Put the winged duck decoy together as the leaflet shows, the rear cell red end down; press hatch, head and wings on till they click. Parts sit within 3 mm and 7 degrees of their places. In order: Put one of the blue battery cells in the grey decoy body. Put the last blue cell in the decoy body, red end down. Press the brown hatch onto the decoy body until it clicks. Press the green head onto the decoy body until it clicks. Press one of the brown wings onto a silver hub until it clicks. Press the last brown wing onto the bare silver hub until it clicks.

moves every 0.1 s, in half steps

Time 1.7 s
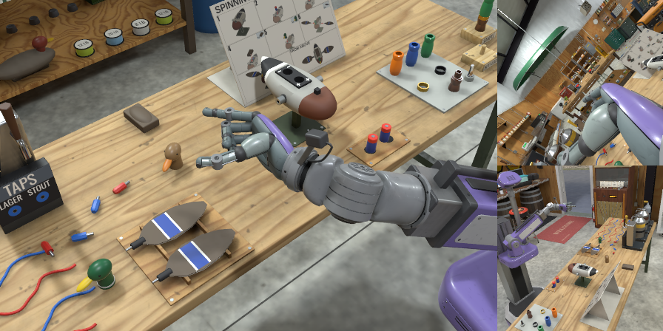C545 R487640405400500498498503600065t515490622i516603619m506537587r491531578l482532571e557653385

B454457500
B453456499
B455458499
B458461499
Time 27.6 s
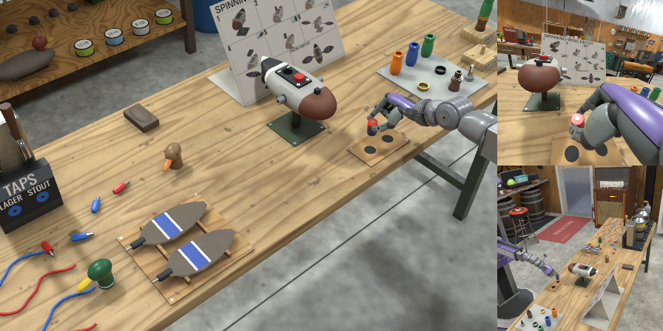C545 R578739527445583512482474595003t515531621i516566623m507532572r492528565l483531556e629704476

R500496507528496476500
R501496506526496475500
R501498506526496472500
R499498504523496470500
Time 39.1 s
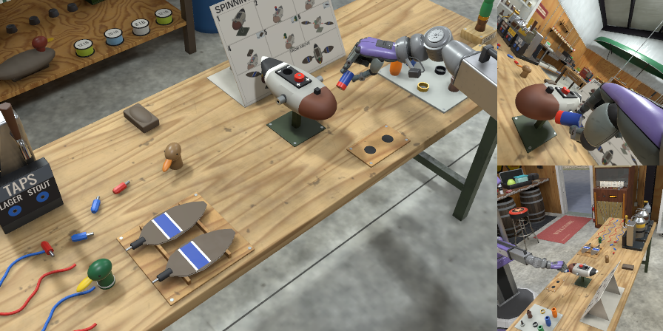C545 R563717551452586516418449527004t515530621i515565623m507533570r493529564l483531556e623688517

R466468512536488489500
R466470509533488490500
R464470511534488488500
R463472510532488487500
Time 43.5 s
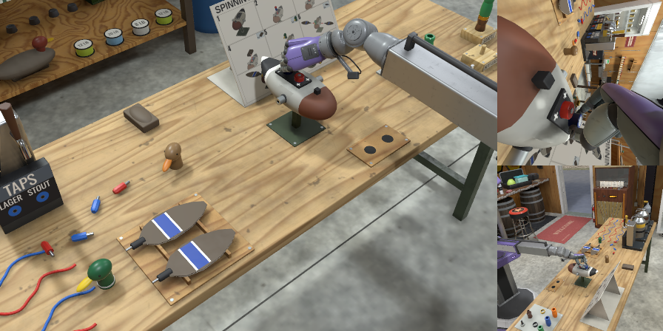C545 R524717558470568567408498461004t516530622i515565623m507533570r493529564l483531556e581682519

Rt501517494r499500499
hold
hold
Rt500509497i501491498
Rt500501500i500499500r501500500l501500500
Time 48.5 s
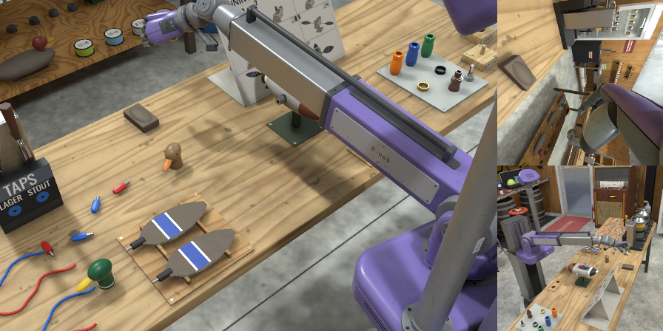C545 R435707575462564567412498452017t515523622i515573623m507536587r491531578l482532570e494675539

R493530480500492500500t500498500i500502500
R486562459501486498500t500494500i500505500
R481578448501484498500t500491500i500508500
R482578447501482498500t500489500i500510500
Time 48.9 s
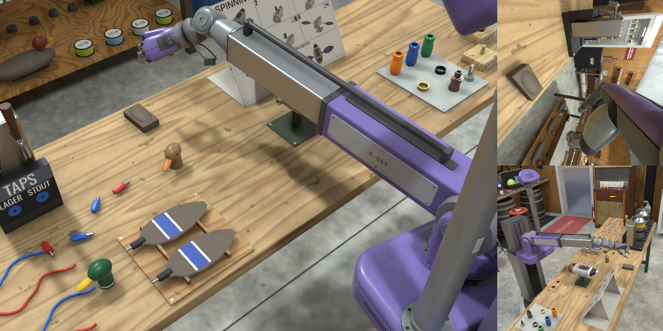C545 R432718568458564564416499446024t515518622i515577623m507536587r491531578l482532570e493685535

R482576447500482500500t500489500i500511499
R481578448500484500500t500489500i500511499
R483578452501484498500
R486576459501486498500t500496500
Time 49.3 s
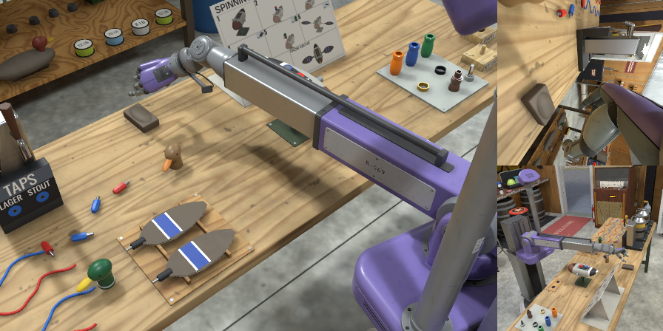C545 R427735558451564559423500436043t515505622i515590622m507536587r491531578l482532570e490699530

R487568478498490499500
R488556496
R495532504500498500500
hold
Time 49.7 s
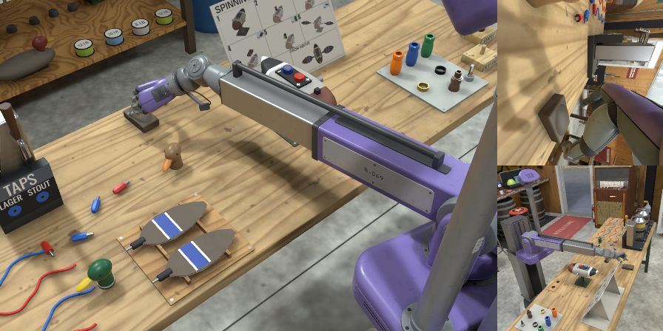C545 R424747555448564557426500432044t515504622i515591622m507536587r491531578l482532570e487710530

hold
hold
R498518506
R495538514500502500500
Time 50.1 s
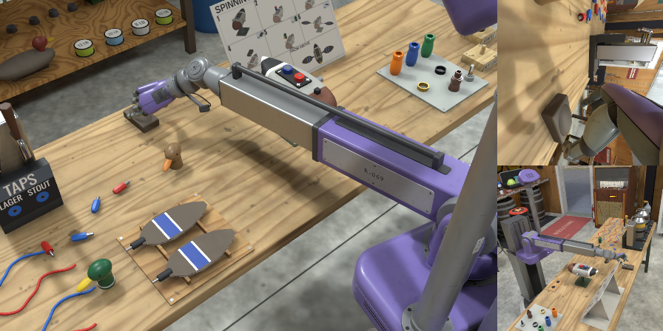C545 R424750556448564557426500432044t515504622i515591622m507536587r491531578l482532570e487711530

R494542515
R496530509
R498516503
R500508500
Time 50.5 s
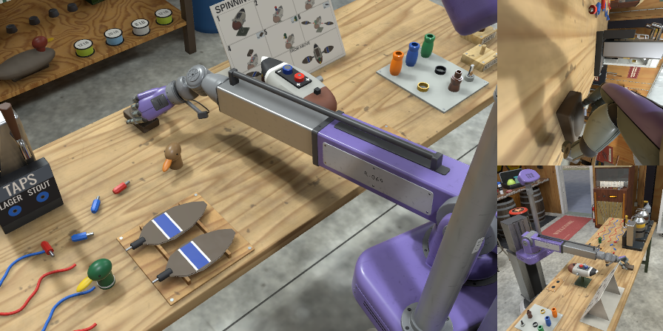C545 R423756558449564557426500433044t515504622i515591622m507536587r491531578l482532570e486717532

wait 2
R503498500t500501500i500498500
Rt500505500i500495501
Ri500496501
hold
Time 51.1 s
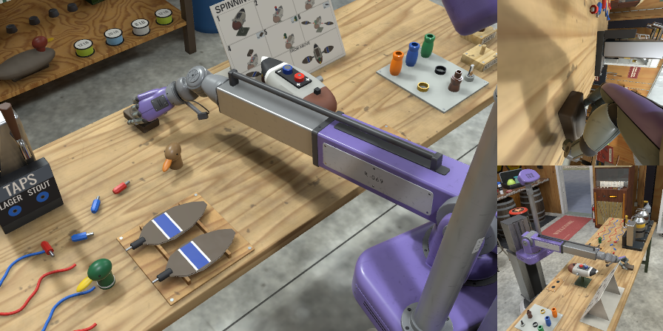C545 R423757558449564557426500433039t515508622i515587622m507536587r491531578l482532570e485718533

Ri500496500
Ri500495500
Rt500501500
Rt500502500i500495500
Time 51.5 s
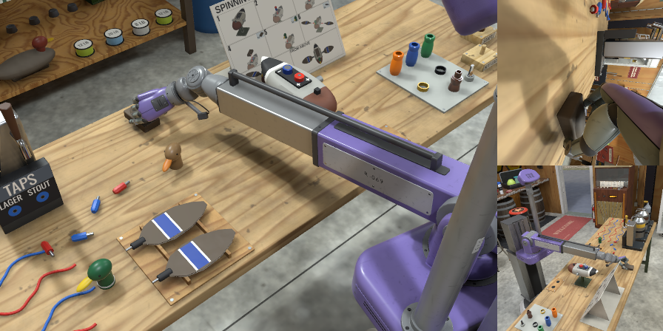C545 R423757558449564557426500433035t515509622i515583623m507536587r491531578l482532570e485718533

Rt500502500i500492500
Rt500503500
Ri500499500
Rt501522496i502478497m500500498r500500498l501500499
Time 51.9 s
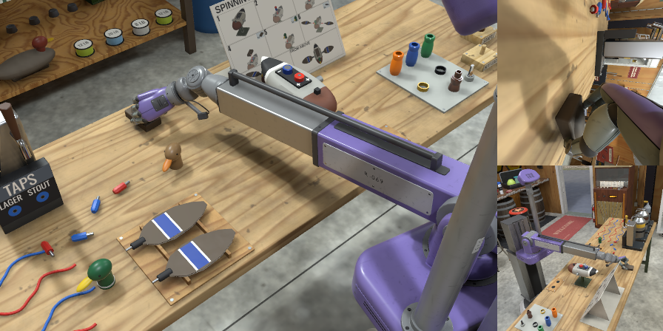C545 R423757558449564557426500433032t515510622i515578623m507536587r491531578l482532570e485718533

Rt504543486i506456487m500498496r500499496l501499496
Rt506556473i509441472m500498496
Rm500498496r500499496l501499496
Rt507556472i512441470m500498496r500499496l502500496
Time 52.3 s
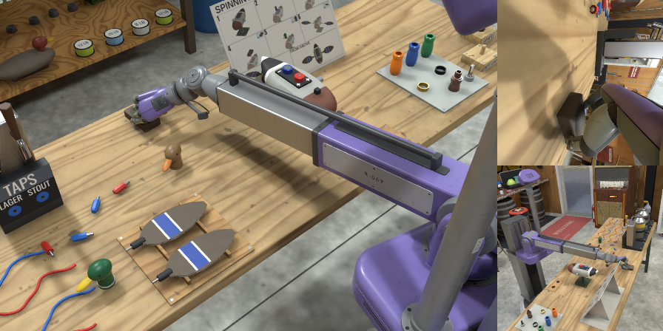C545 R423757558449564557426500433025t515517621i515580623m507534583r491530575l483531566e485718533

Rt507551474i511437468m500498496r500499496
Rt507547476i511434468m500499496r500499496l501500496
Ri512432468m500499496r500499496l500499496
R503492500t506544477i512432467m500499496r500499496l500499496
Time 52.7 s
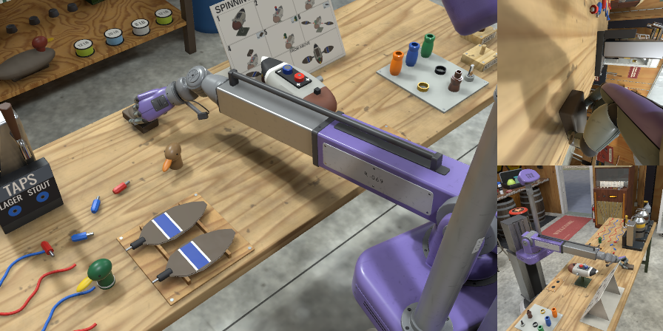C545 R423757558449564557426500433022t515522621i514584622m507532578r492529570l484531561e485718533

R503470500m500499496r500499496l500500497
R508446499m500499496r500500496
R538434499
R570434500i512431468m500500497r500500496l500500499
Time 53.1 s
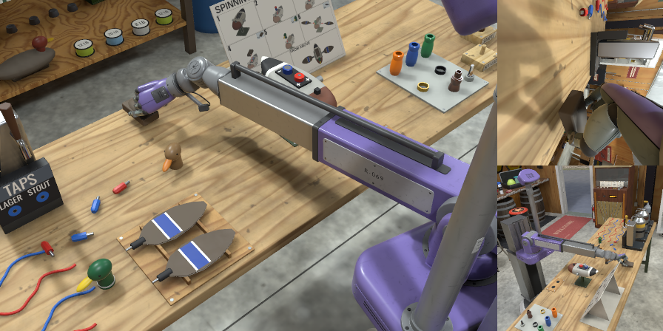C545 R425748558449564557426500433021t515522621i514585621m507531573r492529567l483531557e488710532

R590438500498500499500
R594444501
R597448500m500501498
R600448500501500498500
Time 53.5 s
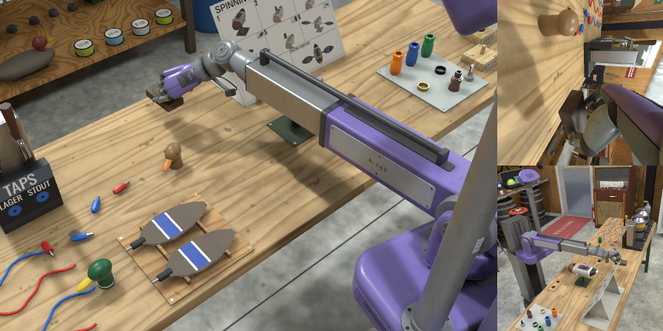C545 R445737558449565557426500433022t515522621i514585621m507532571r492528565l483531556e506700531

R601450498
R600450497
R600452497500502497500
R600452497
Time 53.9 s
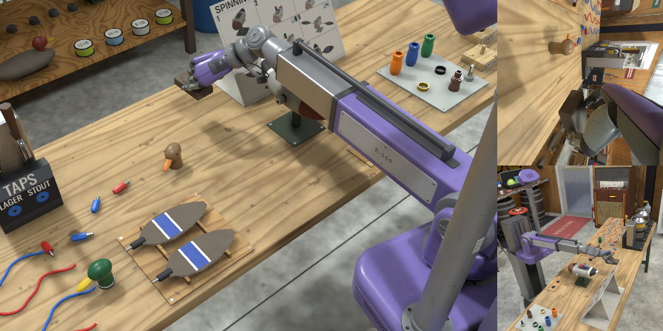C545 R465726558450565557426502433022t515522621i514585621m507532570r492528565l483531556e524691529

R601452496
R601452496501502498500
R602454494
R602456494500502497500
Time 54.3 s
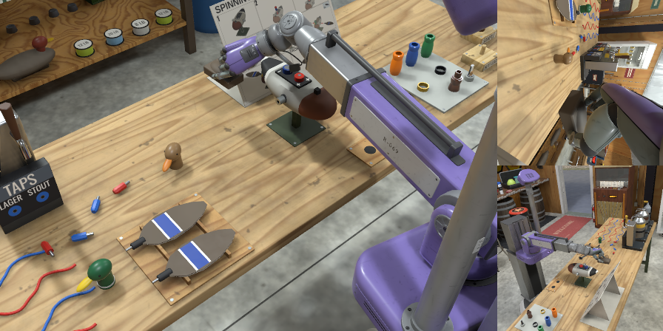C545 R486717556451565558425503434022t515522621i514585621m507532570r492528565l483531556e542683526

R604458495500502497500
R605460494502502497500
R603464492502502497500
R605470494502504497500
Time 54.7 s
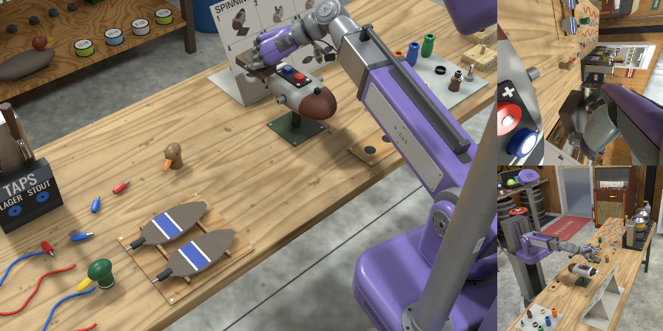C545 R507709555453566559424505435022t515522621i514585621m507532570r492528565l483531556e560676522

R606480495502504497500
R601496496501502496500
R571524498501502496500
R537544500
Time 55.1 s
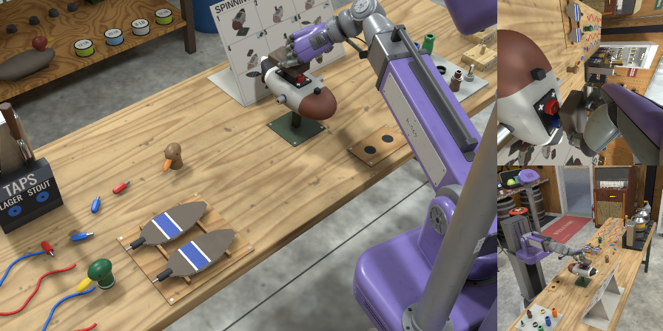C545 R527709554456566561423507437022t515522621i514585621m507532570r492528565l483531556e575676519

R513534500
hold
hold
hold
hold
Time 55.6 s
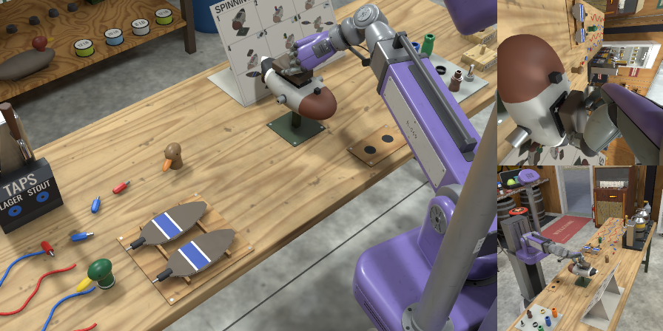C545 R528713554457566561423508437022t515522621i514585621m507532570r492528565l483531556e576679519

hold
R500500500
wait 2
Rt505544478l501500501
hold
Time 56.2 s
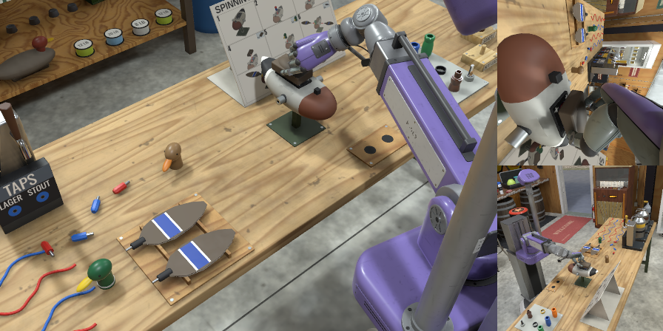C545 R528713554457566561423508437022t515522621i514585621m507532570r492528565l483531556e576679519

R503500500
R506502499496502505500
R507506500494504508500
R509508502492506507500
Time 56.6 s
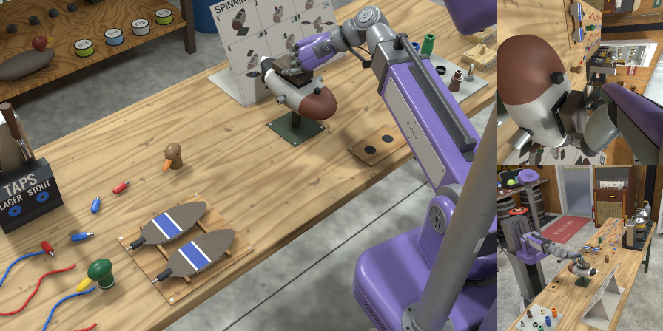C545 R529714554456567560422504438022t514522621i514585621m507532570r492528565l483531556e578681519

R507508500494504505500
R506508499
R503510500
R500510500500502500500
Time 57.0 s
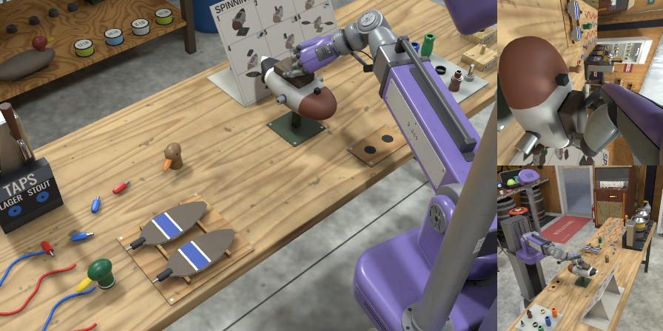C545 R530717554455567559421501439022t514522621i514585621m507532570r492528565l483531556e579683520

R502510501500504500500
R502510501500504500500
R502514501501504498500
R502516504501506498500
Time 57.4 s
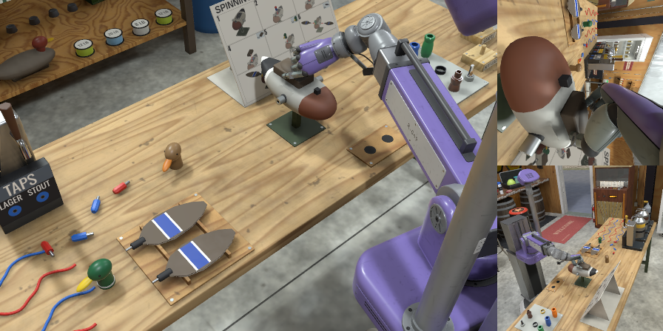C545 R530718554457567560419500441021t510523620i513586621m507532570r492528565l483531556e579684519

R501520506501506498500
R501522506501506498500t512546475i513432473
R500526507500504497500t513548472i514429470
R498526509500504497500
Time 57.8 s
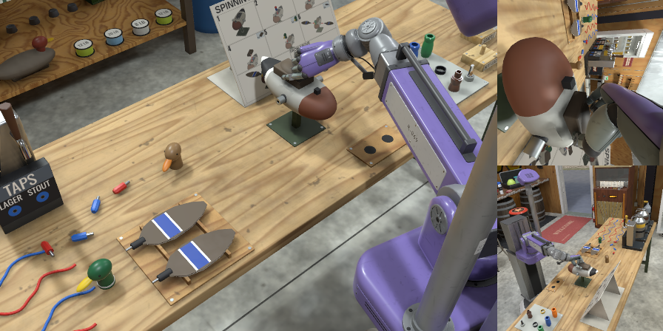C545 R530719554458566562417499445020t506525619i513588621m507532570r492528565l483531556e579686517

hold
hold
hold
R495512504502496494500
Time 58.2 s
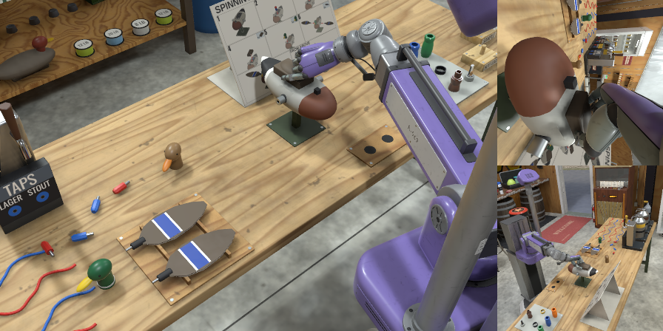C545 R531719555458566562416499445019t505527619i512590620m507532570r492528565l483531556e579686517

R493504502502492494500
R494498501501488496500
R494494498500488497500
R495494496
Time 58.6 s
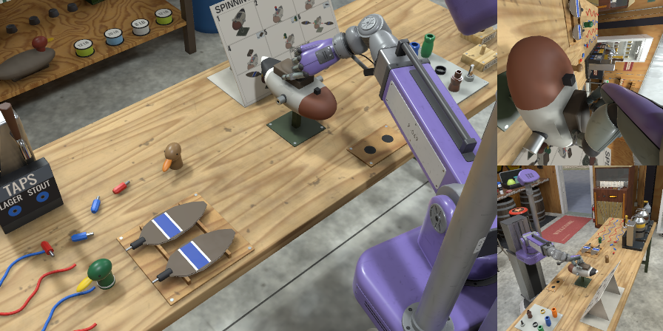C545 R530718555456567560420501440020t510526619i513589621m507532570r492528565l483531556e579685519

hold
hold
R501498498500500500500
hold
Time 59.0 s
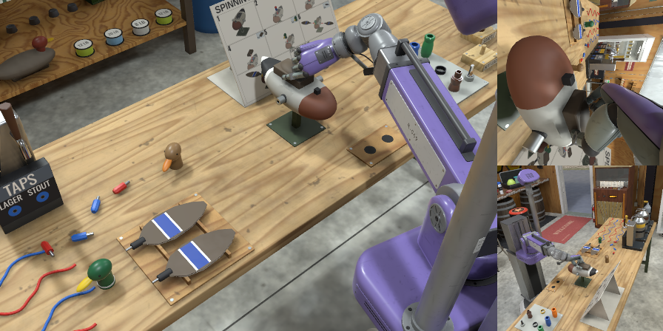C545 R530718555457567561419502441020t510526619i514589621m507532570r492528565l483531556e579684519

hold
hold
R501498498500500500500t510545473
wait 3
Rt509544476i512428473
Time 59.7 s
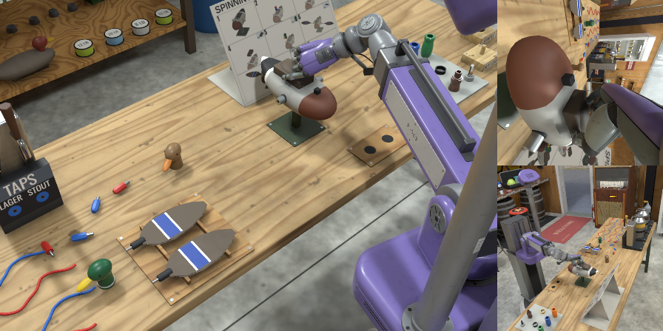C545 R530718555458567561419502441020t510526619i514589621m507532570r492528565l483531556e579684519

Rt503523492i505457495r500500499
Rt500499500i500494501r500500499l499500500
Ri500501500r499500500l499500500
Ri500503499r499500500l501500500
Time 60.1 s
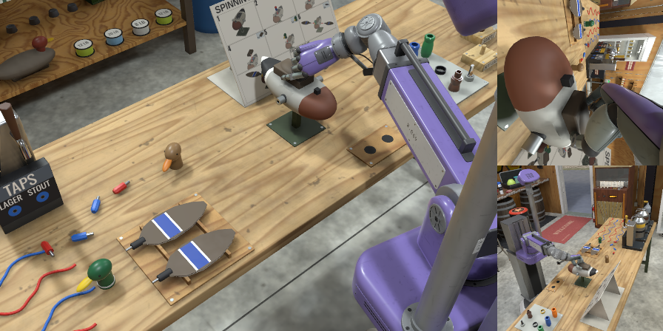C545 R530718555457567561419502441024t510522620i514591621m507532570r492528565l482531556e579684518

Rt500502499i500502499r501500500l501500500
Rt500500499i500501500r501500500
Rt501495500i500503500m500500502r500500501l500500502
Rt503486502i501502501m500501508r499500503l500499505
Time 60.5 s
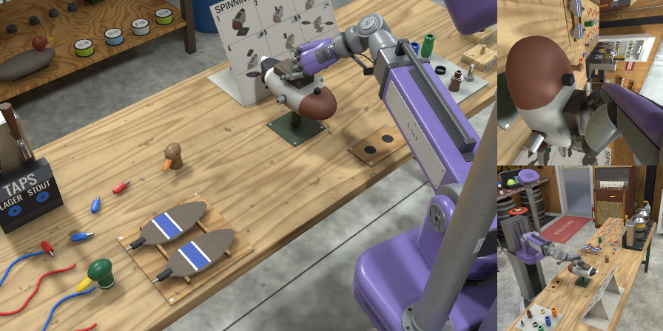C545 R530718555457567561419502441028t511521619i514594620m507532571r492528566l483531557e579684519

Rt504484502i502502500m500502509r499502507l499501507
Rt503485502i501503500m500503510r500502507l499501510
Ri501502500m500503509r500501504l500501508
Rt501496500i500501500m499502507r500501503l500501505
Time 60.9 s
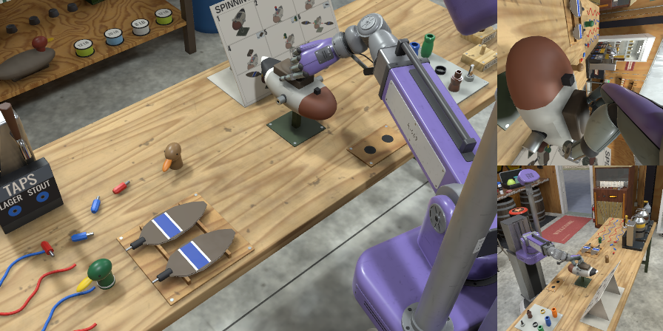C545 R530718555457567561419502441047t514504622i515598620m507535583r492530573l482531566e579684519

Ri500499500m499501505r500501503
Rr500501503l500501502
Rr500501503l500501502
Ri500499500l500501502
Ri500498501l500500503
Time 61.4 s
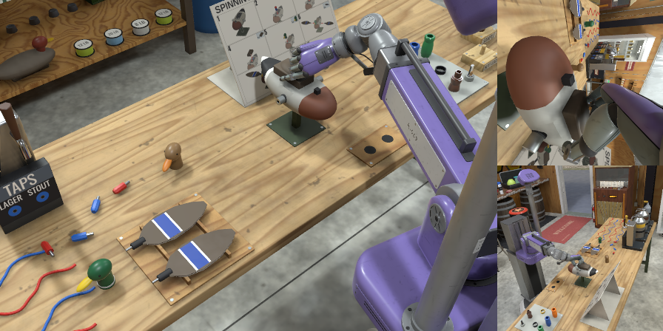C545 R530718555457567561419502441047t515504622i515596620m506536587r492531578l482533569e579684519

hold
Ri500498501l500500501
Ri500497501
hold
R502490497500498500500i500496501
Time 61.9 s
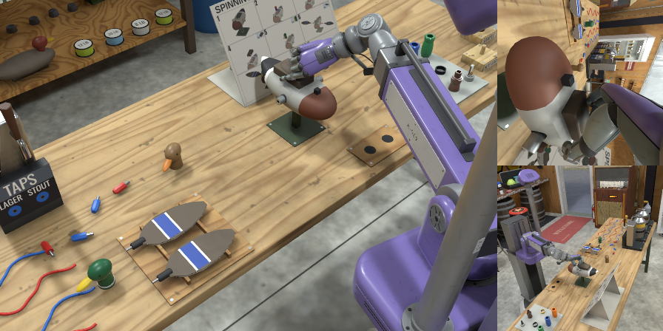C545 R530718555457567560419502441047t515504622i515595621m506536587r492532578l481532570e579684519

R501468488499496502500
R490446477499498502500
R467438468497506498500
R442444461496512495500t500501500i500497500
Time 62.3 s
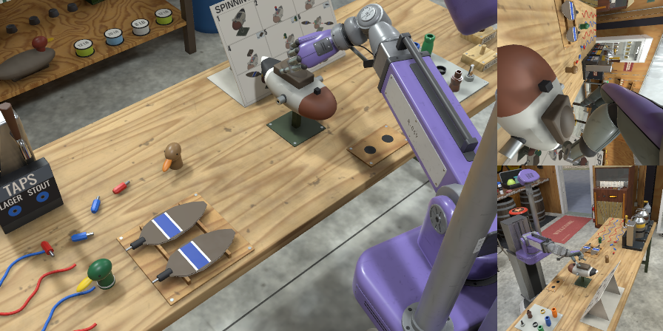C545 R527709551458568560419501441045t515504622i515592622m506536587r492532578l481532570e576676515

R420460460495518494500t500505501i500495501
R405476456492520494500t500508501
R402488454492522494500t500503500i500495501
R400496450494524495500t500501500i500495501
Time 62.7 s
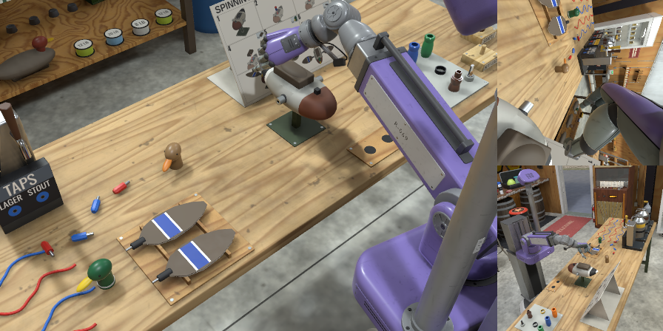C545 R509704542471573561412503453037t515510622i515587623m506536587r492532578l481532570e558670505

R405498446495524496500
R408502439495524496500t500501500
R412504434497524498500t500502500
R416506429497524498500t500503500
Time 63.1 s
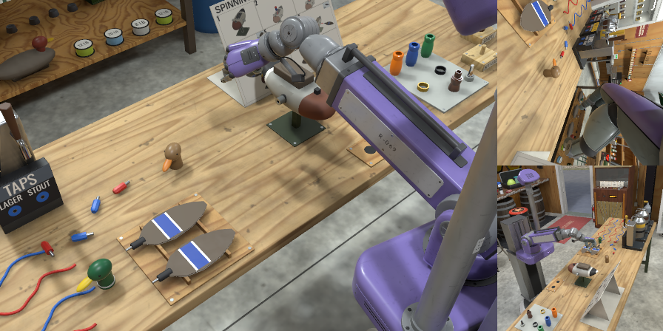C545 R489704530485576563405505470035t515510622i516583623m506536587r492532578l481532570e539669491

R420508427496524499500i499498500
R424512425496524499500t501517497i501481499m501500498r500499497l501500498
R427512420497524500500t500501500i499500500m500501500r499500500l501500500
R428512419497524500500t501511498i501491499m500500499r500499499l501500500
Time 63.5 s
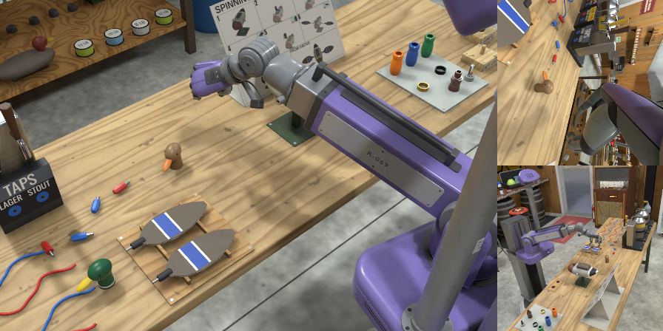C545 R473707514497578563401506488019t515520621i516572623m506536586r492531577l482532569e522670475

R433514420496524502500t499495501i499508500m500500501r500500501l500500501
R432516417496524502500t500494501i500507500m500500501l500500501
R436516415496524502500t500492501
R439516414496526502500
